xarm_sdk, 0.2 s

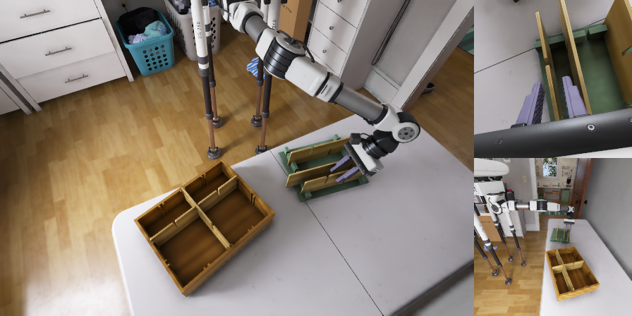R 786 298 822, 14 -55 -82, -97 -25 0, 28. Base. Camera 1195 -25 1545, -55 1 -83, 3 100 -1
arm.set_servo_cartesian([786.0, 297.5, 821.9, 179.9, -34.7, -75.4])
arm.set_gripper_position(217)
base.move(0.0, 0.0, 0.0)

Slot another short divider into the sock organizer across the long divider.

arm.set_servo_cartesian([786.2, 297.9, 812.5, 180.1, -34.3, -75.5])
base.move(0.1, -0.1, 0.0)
